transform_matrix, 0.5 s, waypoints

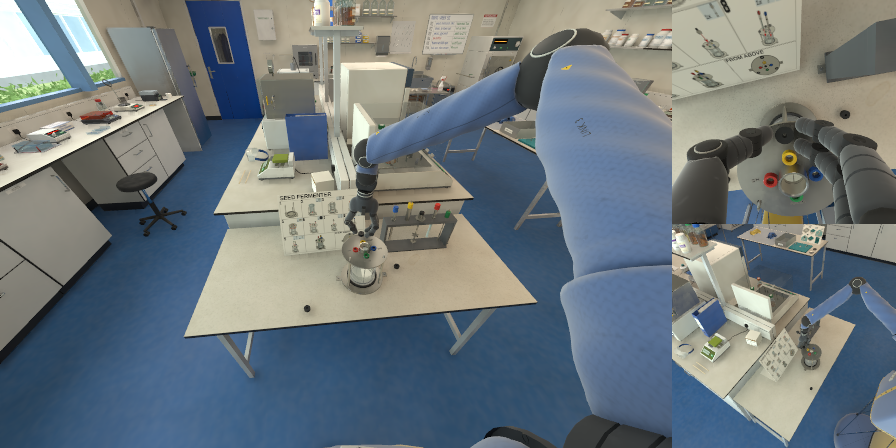R 835 -204 1006, 0 1 -100, -25 -97 -1, 28, tips 0 -26 176, 15 24 178, -15 25 178. Base. Camera 143 -16 1647, 76 -9 -65, -12 -99 0
matrix: 0.968 -0.251 0.003 0.835 -0.251 -0.968 0.006 -0.204 0.002 -0.007 -1.000 1.006; gripper: 0.028; thumb: 0.000 -0.026 0.176; index: 0.015 0.024 0.178; middle: -0.015 0.025 0.178
base: 0.000 0.000 0.000

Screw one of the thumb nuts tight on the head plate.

matrix: 0.967 -0.254 0.003 0.836 -0.254 -0.967 0.007 -0.202 0.002 -0.007 -1.000 1.005
